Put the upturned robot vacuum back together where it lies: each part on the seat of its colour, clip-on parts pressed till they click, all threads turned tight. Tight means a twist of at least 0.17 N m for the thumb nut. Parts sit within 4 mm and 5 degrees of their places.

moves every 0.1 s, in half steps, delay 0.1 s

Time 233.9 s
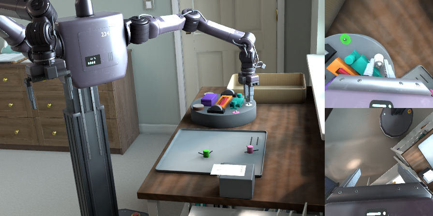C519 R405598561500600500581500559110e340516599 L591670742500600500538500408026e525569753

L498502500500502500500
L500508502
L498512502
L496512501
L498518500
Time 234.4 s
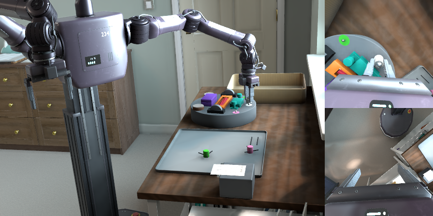C519 R405598561500600500581500559110e340516599 L592673743500600500538500407026e526569752

L498526500
L498528500
L498534500
L498536500
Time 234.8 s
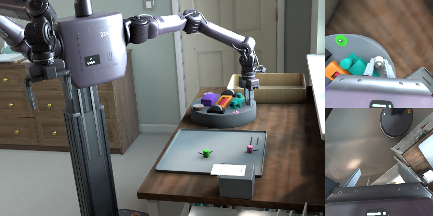C519 R404598561500600500581500559110e340516599 L592675742501600500538500407026e527570750

L498532500
L498520500
L498506500
L498496500
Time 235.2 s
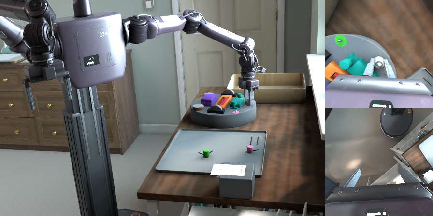C519 R404598561500600500581500559110e340516599 L592676742501600500538500407026e527570751

L498488500
L498486500
hold
hold
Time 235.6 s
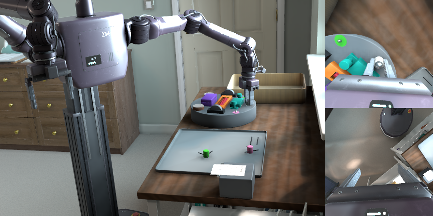C519 R405598562500600500581500559110e340516599 L592676742500600500537500407026e526570751

hold
L498486500500500500511
hold
hold
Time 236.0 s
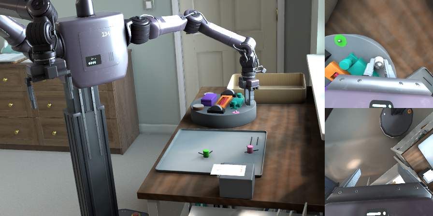C519 R405598562500600500581500559110e340516599 L592676742499600500537500407026e526570751

hold
hold
L496500501500500500500
hold
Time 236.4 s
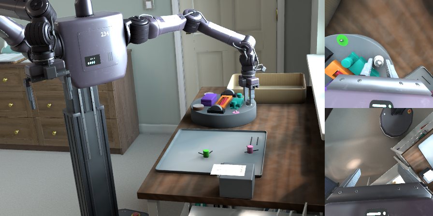C519 R405598561500600500581500559110e340516599 L592674742500600500538500407037e526569751

L498492500
L498478500
L496456499
L492444493
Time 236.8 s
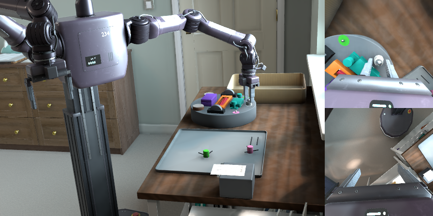C519 R405598561500600500581500559110e340516599 L592669742500600500538500407037e525568753

L484454481
L474474467
L463488444
Re502498500 L451496427e488504513
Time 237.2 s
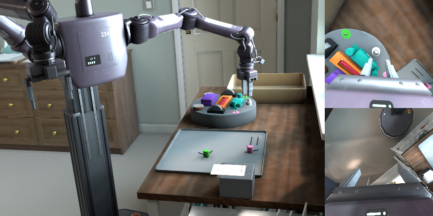C519 R405598562500600500581500559110e340516599 L588663737500600500538500407037e522567756

L443498418e494508510
L443498414
L441500415
L441500415
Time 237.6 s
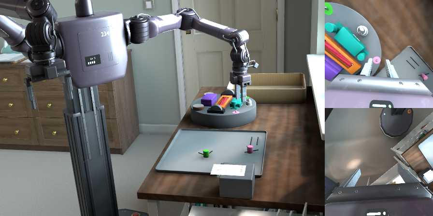C519 R405598561500600500581500559110e340516599 L575663715500600500538500407037e521568758

L443502414
L443506414
L442512412
L442518412
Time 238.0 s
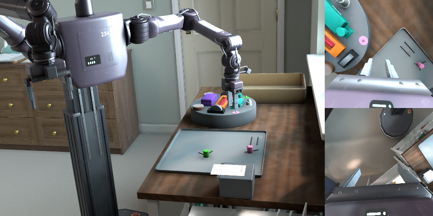C519 R405598561500600500581500559110e340516599 L564664698500600500538500407037e524568755

L443522414
L443526414
L443530414
L443532414
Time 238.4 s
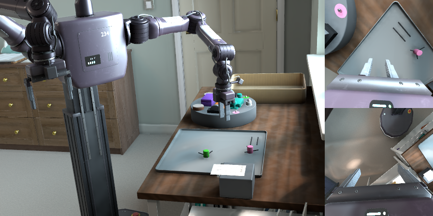C519 R405598561500600500581500559110e340516599 L552670679500600500538500407037e531570745

L443532416e532514421
L443532414
L444528414
L443528418
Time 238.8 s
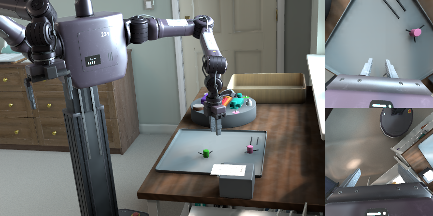C519 R405598561500600500581500559110e340516599 L539678659500600500538500407037e538574727

L449522425
L458516438
L473510459
L483506479
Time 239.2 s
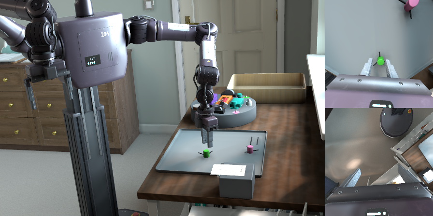C519 R405598561500600500581500559110e340516600 L529683643500600500538500407037e540580708

L492502491
L498500498
hold
hold
hold
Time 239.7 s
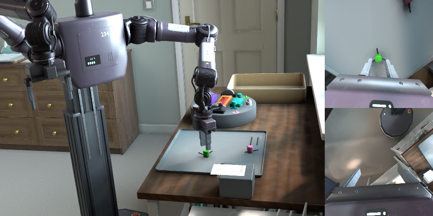C519 R405598561500600500581500559110e340516600 L528683641500600500538500407037e540581706

hold
L500500502
L501500504
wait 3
L498514502
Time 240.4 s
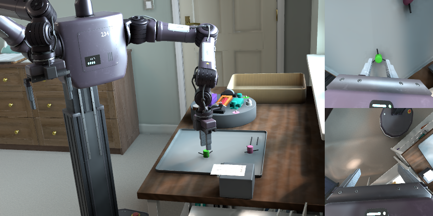C519 R405598561500600500581500559110e340516600 L528684642500600500538500407037e540581707

L499528504
L499528504
L500520502
Le500498490
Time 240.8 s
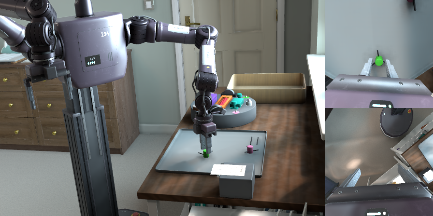C519 R405598561500600500581500559110e340516600 L528689642500600500538500407037e539583706

hold
L498498500
L498500500500500500463
hold
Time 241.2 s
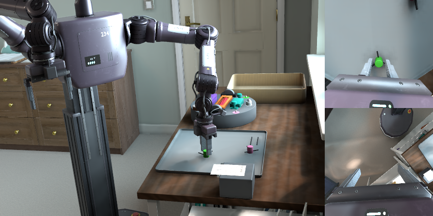C519 R405598561500600500581500559110e340516599 L528690642500600500538500407037e539582705

hold
L498498502
hold
hold
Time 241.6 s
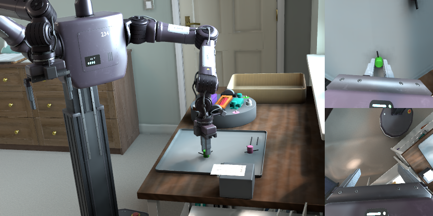C519 R405598561500600500581500559110e340516599 L528690642500600500538500407022e539582705

L500496502
L500490502
L498478500
L498450500
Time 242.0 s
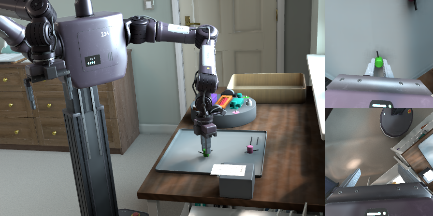C519 R405598561500600500581500559110e340516599 L528688642500600500538500407022e539582705

L499424504
L504410509
L509408521500502500500
L520416543500504500500
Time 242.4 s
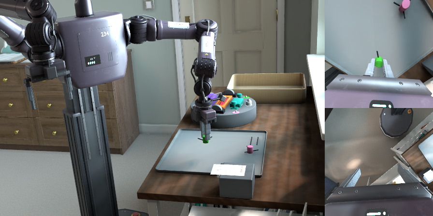C519 R405598561500600500581500559110e340516599 L529671643500600499537499407022e540577710

L532430565502506500500
L541458583500508500500
L545482593500510500500
L548494598500512500500
